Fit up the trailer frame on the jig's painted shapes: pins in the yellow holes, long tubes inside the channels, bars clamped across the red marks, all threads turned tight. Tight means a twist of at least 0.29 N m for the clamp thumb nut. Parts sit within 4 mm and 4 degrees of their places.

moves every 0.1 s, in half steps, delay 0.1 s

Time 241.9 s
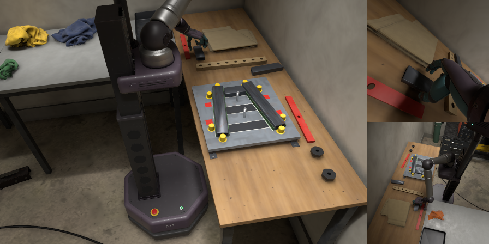C544 R511729645508600501599491514065t515507624i524587626m507587625r490540566l479539560e508611588

R505536497
R503536497
R501528498
R500514497
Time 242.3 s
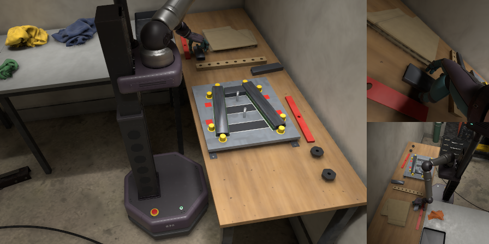C544 R512735644508600500599492513065t515507624i524587626m507587625r490540566l479539560e508616589

hold
R500500497
Rt500507500i500495500m500494500
Rt500513500i500489500m500488500
Rt500513500i500489500m500488500
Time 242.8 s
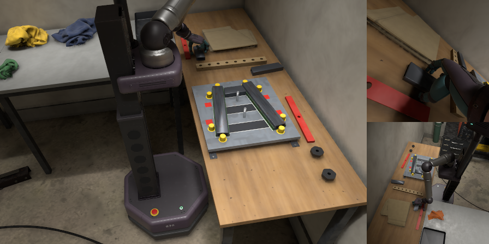C544 R513736644508600501599492513064t515508624i524586626m507586626r490540566l479539560e508617590

Rt500511500i500488500m500489500
Rt501509499i499496499m500496498r500500499l500500499
Rt502527494i498489498m499488496r500500497l500500498
Rt504543485i498481495m499481492l500500497
